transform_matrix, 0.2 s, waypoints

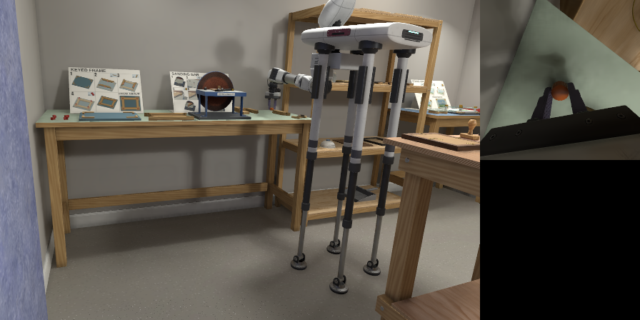R 877 -227 845, 0 -1 -100, -87 -50 1, 31. Base. Camera -1113 1621 1111, 76 -60 -25, -61 -79 5
matrix: 0.499 -0.867 -0.003 0.877 -0.867 -0.499 -0.006 -0.227 0.003 0.005 -1.000 0.845; gripper: 0.031
base: 0.000 0.000 0.000

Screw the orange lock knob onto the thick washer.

matrix: 0.532 -0.846 -0.003 0.874 -0.846 -0.532 -0.005 -0.219 0.003 0.005 -1.000 0.875; gripper: 0.000
